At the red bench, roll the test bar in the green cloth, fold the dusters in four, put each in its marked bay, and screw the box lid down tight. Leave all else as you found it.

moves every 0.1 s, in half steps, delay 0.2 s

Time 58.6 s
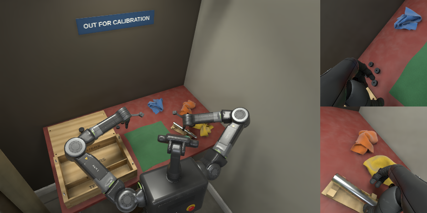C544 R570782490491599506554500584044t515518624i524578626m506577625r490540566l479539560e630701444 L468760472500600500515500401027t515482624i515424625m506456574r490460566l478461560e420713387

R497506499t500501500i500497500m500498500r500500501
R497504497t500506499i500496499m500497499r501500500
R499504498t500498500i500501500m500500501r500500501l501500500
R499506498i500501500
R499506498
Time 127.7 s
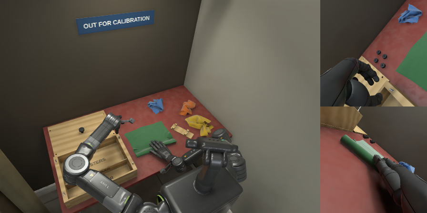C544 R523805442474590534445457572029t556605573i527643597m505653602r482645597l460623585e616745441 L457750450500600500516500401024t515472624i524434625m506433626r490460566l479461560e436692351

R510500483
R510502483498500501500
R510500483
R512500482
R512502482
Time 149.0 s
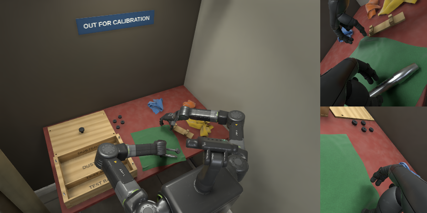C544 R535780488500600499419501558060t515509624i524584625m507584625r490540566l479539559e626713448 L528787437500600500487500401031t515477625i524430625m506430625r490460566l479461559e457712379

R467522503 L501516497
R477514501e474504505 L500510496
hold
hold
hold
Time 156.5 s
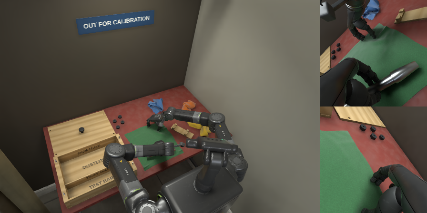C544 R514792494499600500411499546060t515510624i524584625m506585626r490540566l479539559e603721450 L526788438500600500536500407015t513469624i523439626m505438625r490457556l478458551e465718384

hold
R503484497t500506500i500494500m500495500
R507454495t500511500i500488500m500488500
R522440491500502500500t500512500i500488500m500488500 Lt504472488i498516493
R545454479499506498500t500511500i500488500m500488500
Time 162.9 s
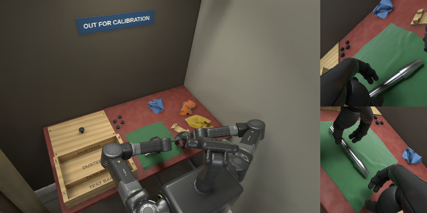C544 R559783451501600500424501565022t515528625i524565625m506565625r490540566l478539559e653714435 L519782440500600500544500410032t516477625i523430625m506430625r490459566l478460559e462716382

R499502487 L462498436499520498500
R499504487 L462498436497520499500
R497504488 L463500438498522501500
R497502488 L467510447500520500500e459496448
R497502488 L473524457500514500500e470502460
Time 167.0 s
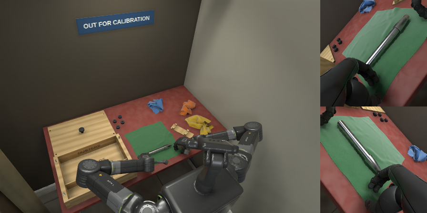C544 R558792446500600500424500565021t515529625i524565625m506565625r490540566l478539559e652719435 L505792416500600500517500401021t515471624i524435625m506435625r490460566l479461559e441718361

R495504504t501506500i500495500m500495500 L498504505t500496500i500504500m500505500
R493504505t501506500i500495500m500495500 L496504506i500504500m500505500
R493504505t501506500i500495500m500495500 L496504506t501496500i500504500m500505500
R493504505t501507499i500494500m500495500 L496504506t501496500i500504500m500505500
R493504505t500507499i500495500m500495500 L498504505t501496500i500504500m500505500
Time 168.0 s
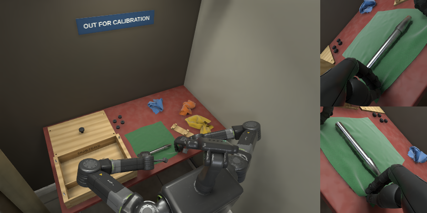C544 R556792448500600500424500565000t515539626i525551626m507551627r490540566l478539559e650719436 L505792419500600500517500401000t515463625i524448625m506450626r490460566l479461559e441717362

Rt502523492i496490496m499489495 Lt500493498i499502499m500504498
R500504500r500500497 Lt501487496i498504499m499508497r500500498l500499498
Rr500500497l501500498 Lt501482494i498506497m499510495r500500497l500500497
Rr500500497l501500498 Lt501482494r500500497
Rr500500497l500500498 Lr500500497l501500498
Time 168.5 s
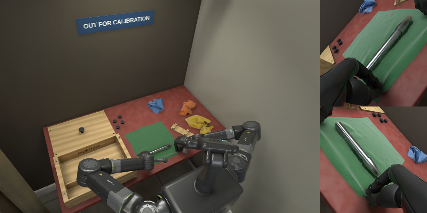C544 R556792448500600500424500565000t514539626i524550626m507550626r490540563l479539556e650719436 L505792419500600500517500401000t515462625i523451625m507451626r490460565l479461558e441717362

R500500500r500500497l500500498 L499500498i498505498r500500497l501499498
R500484504l500500498 L496484500499502498500r500500497l501499498
R499468509497498499500r500501497l500501498 L491468504497502497500r500500497l500500498
R497466512494498496500 L489466509494500496500r500500497l500500498
R493472514489500494500l500501499 L489474509489500494500l500500498
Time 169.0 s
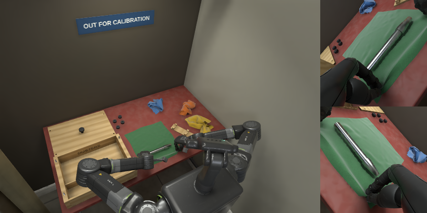C544 R556790449500600500424500565000t515539626i524550626m507550627r491540559l479540553e650719436 L504790419500600499516499401000t516462625i523452625m508451626r490460561l479460555e441717361

R491480515485500491500r499501499l500501499 L488480512486500493500r500499498l500499498
R492484516485500491500 L487484514485500491500
R492486516485500491500r499502499l500501499 L487488516484500492500r499499498l500499499e502476504
R492488516485500491500 L487488514484500492500r499499499e505478507
R492490516485500489500 L487488514484500492500l500499499e505482507
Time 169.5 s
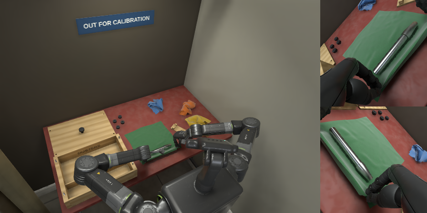C544 R555784453506599489424512564000t515539626i524550626m507551627r490541557l478541551e647715439 L502785423507599488516488402000t516461625i523451625m508451626r491459557l479459552e440711360

R492490516485500489500 L488490514485500491500r500498499e505486507
R493490518485500491500 L487492514485500491500
R493494518484500492500 L486494513484500492500
R494494518485500489500 L486494513483500490500
R492494516485500491500e471488514 L486496513484500492500
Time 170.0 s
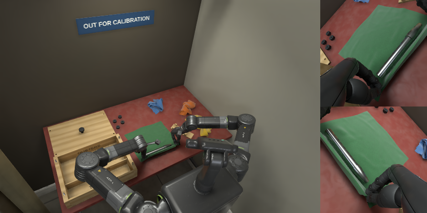C544 R553782457514596475426527561000t515539626i524550626m508551627r490543556l478542551e641712442 L499782427514596474514472405000t517461625i524451625m508451626r490457556l478458551e441706362

R493494518485500491500 L486498513484500492500
R494496516485500491500 L488496512486500493500
R498496510 L490496506491500495500
R501498502
hold
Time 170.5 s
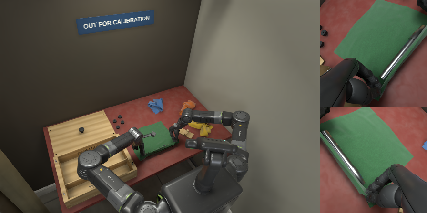C544 R550781461521590462428541557000t515539626i524550626m508551627r490543556l478542551e633711446 L497781430522590462512459410000t517460625i524451625m508451626r490457556l478458551e442707365

hold
hold
hold
hold
hold
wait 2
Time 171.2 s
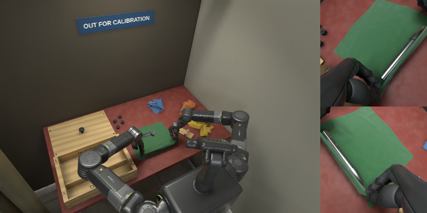C544 R550781461521590462428541556000t515539626i524550626m508551627r490543556l478542551e632711446 L497781430522589461511458410000t517460625i524451625m508451626r490457556l478458551e443707365

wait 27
R503500501499500498500
R499504507496500495500 L493504503496500500500
R495508513493502494500 L489508511492500497500e513504514
R492512516492502492500 L487512516490502496500
R492512516492500492500 L487512514491502495500
R493514514491500493500 L488516512491500495500
R495514513491500495500 L489514511492500497500
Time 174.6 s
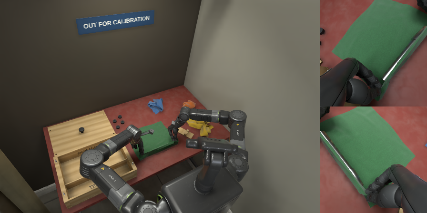C544 R549782463524587457430546555000t515539626i524550626m508551627r490543556l478542551e628711448 L495782433524587457510454412000t517460625i524451625m508451626r490457556l478458551e445708367

R494520511493500494500 L491520510492500497500
R494524511496500495500 L491524510492500497500
R494526511496500495500 L490526508493500499500
R495526509496500495500 L492526508495500498500
R498518505497500497500 L494516502
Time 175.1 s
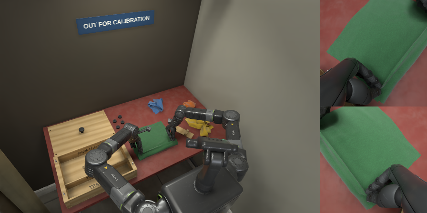C544 R547787467528583451432553551000t515539626i524550626m508551627r490543556l478542551e621714449 L494787437528583451508447415000t517460625i524451625m508451626r490457556l478458551e448713371

hold
hold
hold
hold
R502500499502500499500t502518494i498492497m498492495r500500501l500500501 Lt500487495i499504498m497507496r500500501l500500501
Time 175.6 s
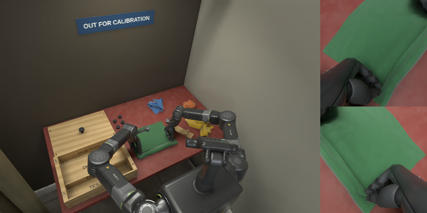C544 R546790468529581448433556549000t515539626i524550626m508551627r490543556l478542551e617716450 L493790438529581449507445417000t517460625i524451625m508451626r490457556l478458551e450716372

Rt501505498i500505501m499502498r500499504l501499504 L498500496498500501500t499498498i500495500m498497498r500502504l501502503
Rt500492498i500513500m499513499r500498508l501498507 L497500499t498509499i500488500m499486499r500502507l501503505
R502498499t500487498i499511499m499515499r500499505l500498504 Lt498513500i500487500m500484499r500502508l500502504
R500498500t500485499i499514499m499513500l500500502 L498498501t498513501i500486500m500486500l500501503
R498498501t500492500i499507500r500500502l500500502 L498498501i500493500r500501503
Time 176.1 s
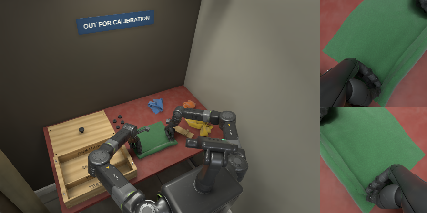C544 R546790468529581449433555550000t515540625i524555626m507555626r490541560l479541555e617716450 L492790438529581449508444417000t516461624i524445625m507446625r490459560l479460554e450716372

R497498503t500498500m500507501 L497498503t500502500m499494501l500500502
R496496506 L497496503501500502500m499495501r500500501
R494492507505500502500m500506501r500500502l501500501 L495492504503500503500m499495502l501500502
R495486504509500505500m500505501 L495486504507500506500l501500502
R498474501515500509500r500499501l501499501 L496476502515500509500m500497501
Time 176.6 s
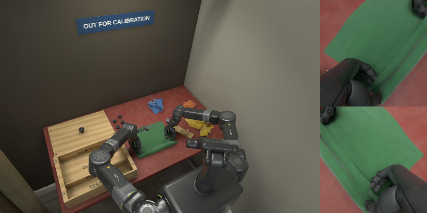C544 R546790469529581449433555550024t515527624i523567626m506565624r490541564l478540558e617716450 L492790439528581449508445417024t515473624i524433625m506435624r490460566l478461558e451716373

R499464498523500512500m500499500 L501464497523500512500m501501500
R503456488528500514500m500497500 L504456490528500514500m501503499e475454476
R507456480526500515500m500497500 L507456482526500515500
R506472484517500510500m500498500 L506472484517502510500
R501488493
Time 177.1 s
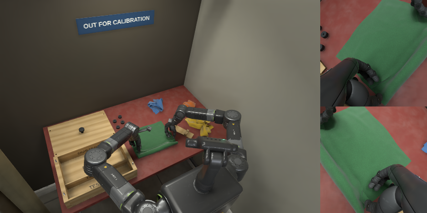C544 R545784470522590462429541557025t515527624i523567626m506569625r490540566l479539560e624712449 L492783440521590462512459410025t515473624i524433625m506432626r490460566l479461559e447709369

hold
hold
hold
L502496495
hold
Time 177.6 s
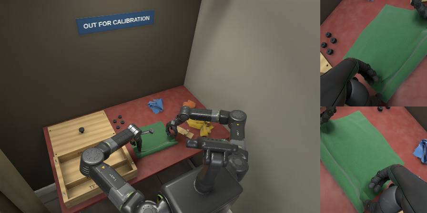C544 R546780469518593469428534560024t515527624i523567626m506567625r490540566l479539560e629711447 L492781439516593468513466407024t515473624i524433625m507433625r490460566l479461559e445705367

hold
R501498497
hold
L499498498
hold
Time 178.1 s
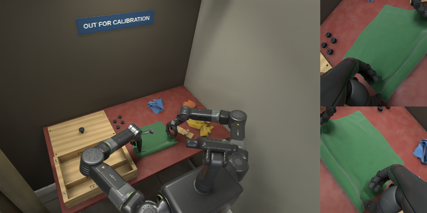C544 R546780469518593469427534560024t515527624i523567626m506567625r490540566l479539560e629711447 L492780439516593468513466407024t515473624i524433625m507433625r490460566l479461559e445705367

hold
Rt505487501i499504500m498503500r500500503l500500503
Rt504484502i499507501m498506502l501500503
Rt504487502i499507501m499506502r499500503l499500503
Rt504491501i499507501m500507502r499501503l499500503
Rt504491500i499507500m500507501r499501503l499500503
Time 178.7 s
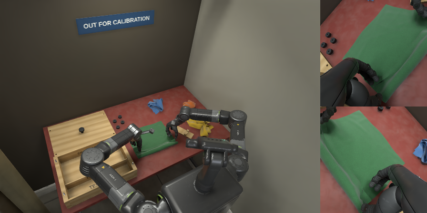C544 R546780469518593469427534560041t519515626i522572626m504571626r490540569l479539562e629711447 L492780439517593468513466407024t515473624i524433625m507433625r490460566l479461559e445705367

Rt504490500i500507500m500507501r499501504l500500503
Rt504491499i500507500m500507501r499501504l500501503
Rt504492499i501507500m500507501r500501504l500501503
Rt504491499i500507500m500507501r500501504l500501503
Rt504493499i500507500m500507501r500501504l500501503
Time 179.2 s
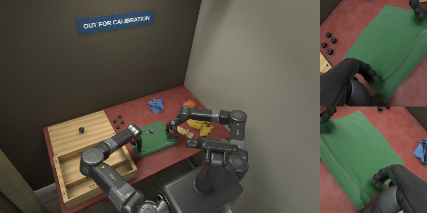C544 R546780469518593469428534560066t525501626i522583627m504582628r488541574l478539567e629711447 L492780439516593468513466407024t515473624i524433625m507433625r490460566l479461559e445705367

Rt505492497i500507499m500507500r500501504l500501503
Rt506495498i501507499m500507500r500502504l500501503
Rt505496498i501507499m500507500r500502504l500501503
Rt504498499i501507499m500507500r500502504l500501503
Rt505499499i500507498m500507499r500502504l500502503
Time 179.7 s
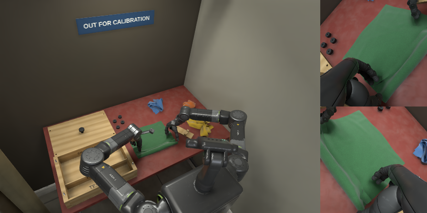C544 R546780469518593469427534560089t533489623i522594626m504593629r488543581l478540572e629711447 L492780439516593468513466407024t515473624i524433625m507433625r490460566l479461559e445705367

R499498498t505499499i500507498m500507499r500502504l500502503
R497498499t505500499i500507498m500507499r500502504l500502503
Rt506500499i501507498m500507499r500502503l500502503
Ri501506498m500507499r500503503l499502503
Rt504500499i501506497m500507498r500503503l499502503
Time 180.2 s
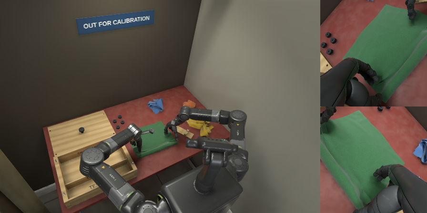C544 R546780469518593469428534560096t540488622i523605623m504604628r488546587l477543577e629711447 L492780439516593468513466407024t515473624i524433625m507433625r490460566l479461559e445705367

Rt506501498i500506497m500507498r500503503l500502503
R498496490505500502500t505500499i500506497m500507498r500503503l500502503 L492488497503500501500
R494494476513502505500t502500500i500506497m500507498r500503503l500503503 L480468498507500506500
R490492465521504509500t502500500i501506497m500507498r500503503l499502503 L471454499511500511500
R487492460524506510500t504500499i501506497m500507498r500503503l499502503 L467448499514500512500
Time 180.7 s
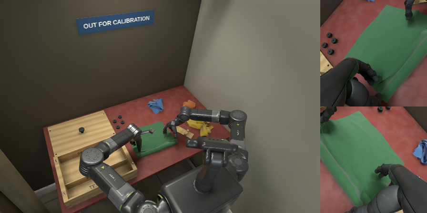C544 R546780468517594471427532561096t549488620i524615619m504615626r488551592l477546582e629711447 L491779439516594469513467407024t515473624i524433625m507433625r490460566l479461559e444705367

R487494460524504510500t506500498i501506497m500507497r500503503l500503503e509498496 L467450499513500510500
R488496462521504509500t507501498i500506497m500507497r500503503l499503503e504498498 L466450501511500511500
R486496461520504511500t506501498i500506496m500507497r500504503l499503503 L465452504511502511500e492466482
R484498457520506511500i500506496m500507496r500504503l500503502 L464454507512502508500e491470480
R482500451519506514500t505500498m500506496r500504503l500503502 L465454510511504506500e489484479
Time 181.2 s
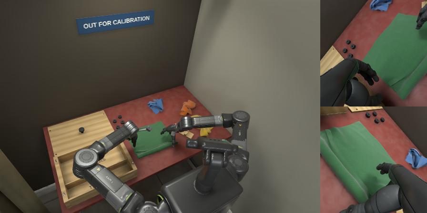C544 R542779459508599490428513569096t556489618i525625614m504627622r488555597l476551586e633710446 L483767440506598480516479404024t515473624i524433625m507433625r490460566l479461559e441698361

R478502448517506515500t502500499i501505496m500506496r500504503l500503502 L464456513510508504500e491492484
R476502449518506516500t502500499m500506496r500504503l500504502 L464456517510510502500
R475504450518506516500t504500499i501504497m501506496r500504503l500504502 L465460519509510501500
R476506449518506516500t502500500i500505496m501506496r499504502l500504502 L470468517509508501500
R476504449518506516500t502500500m500506496r499504502l500504502
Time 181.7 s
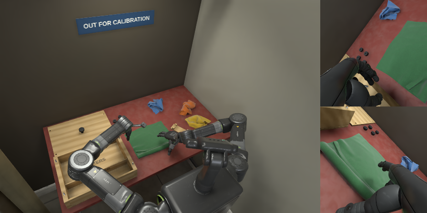C544 R536780448495600507432492573096t561489616i526632609m504637616r488562602l475556590e632716446 L473756444501599489511489401024t515473624i524433625m507433625r490460566l479461559e438693356

R476504449517506515500t505500498i500502498m500506495r500505502l500504502 L497494499
R476504449517506515500t506500497i500502498m500506495r500505502l500504502
R481504460514504512500t506501497m500506495r500505502l500504502
R491502478t505501497i500502498m500504496r500505502l500504502e478516500
Rt503501499i501502498m500504497r500505502l499504501e493500503
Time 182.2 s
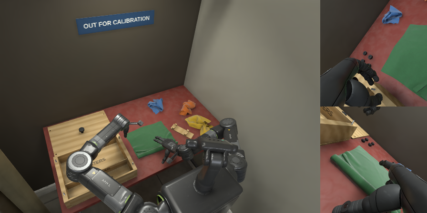C544 R530781436482596522439471574096t568490612i526637604m505647608r488569605l475562593e622727447 L470753446501600492508492401024t515473624i524433625m507433625r490460566l479461559e437693355

R502498499501500502500m500503497r500505502l499504501
R502498499t502500500i500502498m500502498r499505501l499504501
Rt504501498i500502498m500502498r499505501l500504501
Rt505501497i500502498r500505501l500504501
Rt506501497i500502498r500505501l499504501
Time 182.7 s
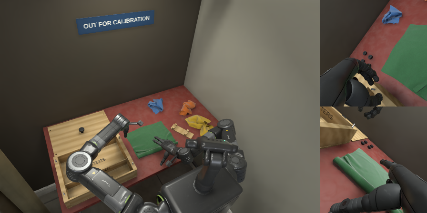C544 R529781435480595524440469573096t572491610i526640602m504652603r487577608l474568595e620730447 L470753446501600492508492401024t515473624i524433625m507433625r490460566l479461559e437693355

Rt505501497i500502498r500505501l499504501
Rt504501498i500502498r500505501l499504501 L503498497
Rt505501497i500502498r500505501l499505501
Rt505501496i500502498r499505500l499505500
Rt506501496i500502498r499506500l499505500
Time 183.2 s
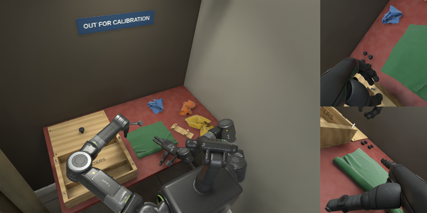C544 R529781435480595524440469573096t580493606i526643598m504653602r487585610l473575597e620730447 L470753446501600492508492401024t515473624i524433625m507433625r490460566l479461559e437693355

Ri500502498r499506500l499505500
hold
Rt505511498r500503500
Rt510550492r500508502l499504501
Rt496584481i501502498r499527502l496515501
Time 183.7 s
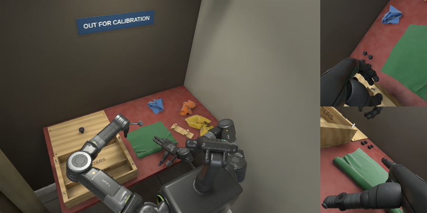C544 R529781435480595524440469573096t587494601i526645596m504653602r486593610l471582597e620730447 L470753446501600492508492401024t515473624i524433625m507433625r490460566l479461559e437693355

Rt467592476i500499500r497538495l492528497
Rt460563482i500499501r497538487l491531490
Rl493523488
Rt490508497l496512491
Rt494503499r500503497l499505495
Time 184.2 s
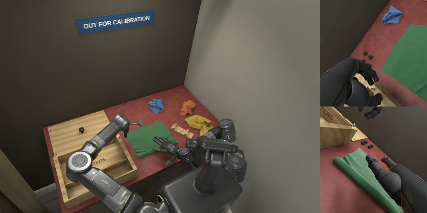C544 R529781435480595524440469573035t565598576i527644596m504653602r483638603l463615592e620730447 L470753446501600492508492401024t515473624i524433625m507433625r490460566l479461559e437693355

Rt496501500
hold
hold
hold
hold
hold
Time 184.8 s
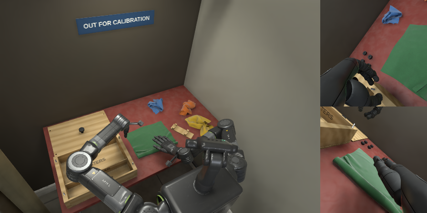C544 R529781435480595524440469573030t555603575i527644597m504653602r483643598l461623585e620730447 L470753446501600492508492401024t515473624i524433625m507433625r490460566l479461559e437693355

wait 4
R502522495503500503500r500501499
R503546492507502506500
R506560489508504508500r500501499e496542486
R505556491508504508500
R505556491509504507500
R505554491508504508500
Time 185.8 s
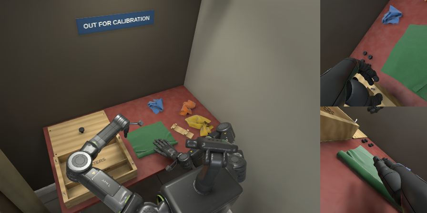C544 R529791434477593529442463573030t555603575i527644597m504653602r483644597l461623585e619736445 L470753446501600492508492401024t515473624i524433625m507433625r490460566l479461559e437693355

R503534492504502505500
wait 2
R502498499
hold
R502500499
R501504497
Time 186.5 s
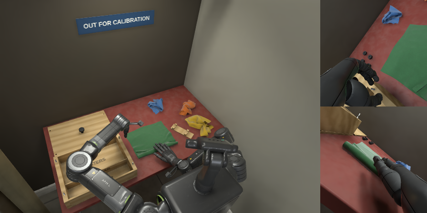C544 R530800433474591533445458572030t555603575i527644597m504653602r483644597l461623585e619743442 L470753446501600492508492401024t515473624i524433625m507433625r490460566l479461559e437693355

R501508497
R499508498
R499508498
R501506497
R501508497e494500502
